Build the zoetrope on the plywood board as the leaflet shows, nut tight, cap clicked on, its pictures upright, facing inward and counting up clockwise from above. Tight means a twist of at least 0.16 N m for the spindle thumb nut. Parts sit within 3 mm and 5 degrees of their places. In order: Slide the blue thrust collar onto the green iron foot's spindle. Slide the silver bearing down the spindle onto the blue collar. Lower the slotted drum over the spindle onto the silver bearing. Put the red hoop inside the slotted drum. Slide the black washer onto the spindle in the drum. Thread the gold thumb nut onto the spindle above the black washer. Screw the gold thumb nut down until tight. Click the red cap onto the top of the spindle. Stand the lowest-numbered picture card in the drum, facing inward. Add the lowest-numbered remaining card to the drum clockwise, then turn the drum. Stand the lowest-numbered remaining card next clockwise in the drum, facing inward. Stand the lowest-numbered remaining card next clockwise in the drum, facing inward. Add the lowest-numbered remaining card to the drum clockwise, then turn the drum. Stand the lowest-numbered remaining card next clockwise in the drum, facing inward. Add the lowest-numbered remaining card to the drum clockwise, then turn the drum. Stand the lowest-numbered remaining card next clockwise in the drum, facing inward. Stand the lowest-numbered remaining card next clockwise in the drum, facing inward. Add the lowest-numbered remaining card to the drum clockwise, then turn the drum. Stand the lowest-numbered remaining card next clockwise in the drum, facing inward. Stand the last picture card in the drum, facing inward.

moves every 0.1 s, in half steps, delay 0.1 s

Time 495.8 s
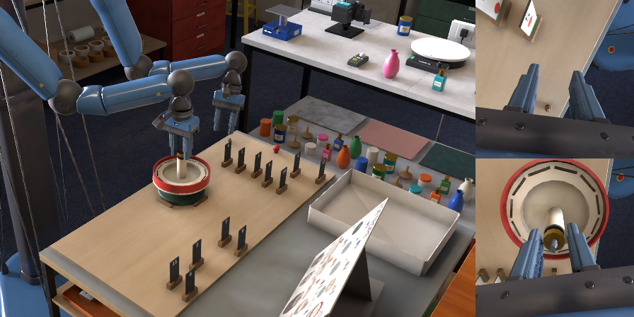C533 R473731610501600500408501539033e393686609 L504744671487594468407500538041e432700692

R500500500498394500500
R500500500498394500500
R498500500498394500500
R498500500498394502500
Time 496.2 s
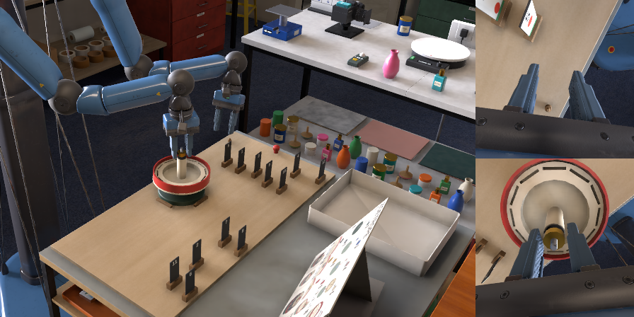C533 R473731610501600500408501460033e394686609 L504744671487594468407500538041e432700692

R500498500500396502500
R500498500500416500500
R500500500500442500467
R500500500500466500500
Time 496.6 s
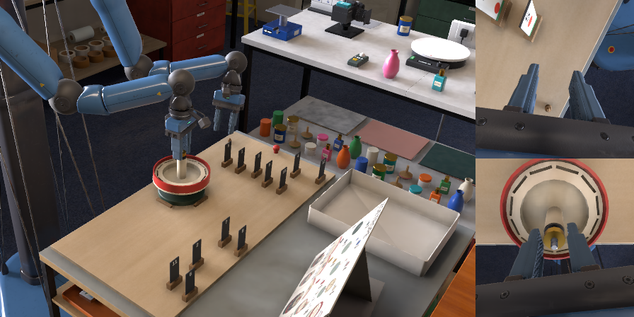C533 R473731610501600500460500408033e394686609 L504744671487594468407500538041e432700692

R500498500500484498500
R498500500500498500500
R498500500500510500500
R500498500500528500500
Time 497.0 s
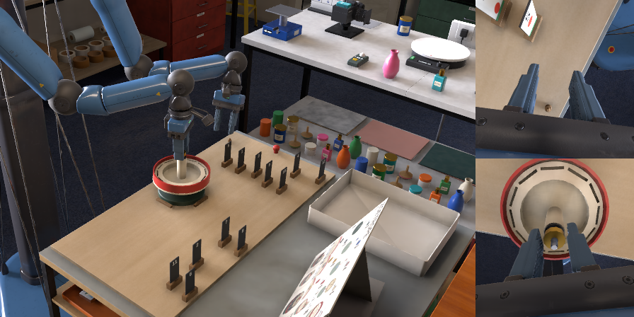C533 R473731610501600500475500403033e394686609 L504744671487594468407500538041e432700692

R500500500500548500500
R500500500500572500500
R500500500502592500500
R500500500502600500500
